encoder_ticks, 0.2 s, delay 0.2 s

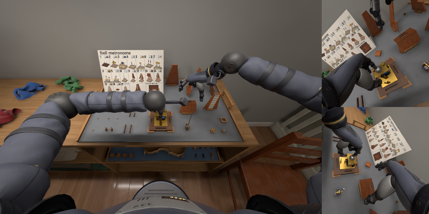R joints 87 53 -83 108 87 -58 5, 535 -148 1026, 0 0 -100, 64 77 0, 96, tips 15 -11 123, 23 106 124, 6 105 125, -10 40 66, -21 39 59. L joints 75 22 -86 116 40 -94 91, 481 1 947, -1 -2 -100, -100 -1 1, 22, tips 15 -21 125, 15 -73 126, 6 -44 74, -10 -40 66, -22 -39 60. Torso joints 703. Base. Head 0 50. Camera 127 0 1410, 64 0 -77, 0 -100 0
3041,2654,1099,3275,3035,1390,2105,96,15,-11,123,23,106,124,6,105,125,-10,40,66,-21,39,59,2897,2299,1071,3366,2499,973,3079,22,15,-21,125,15,-73,126,6,-44,74,-10,-40,66,-22,-39,60,703,0,0,2048,2049,2617

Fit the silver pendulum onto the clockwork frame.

3030,2665,1106,3272,3058,1399,2115,73,15,5,124,23,89,126,6,95,126,-10,40,65,-21,39,59,2907,2345,1082,3400,2515,1006,3027,22,15,-22,125,15,-72,126,6,-44,74,-10,-41,65,-21,-39,60,703,0,0,2048,2050,2617
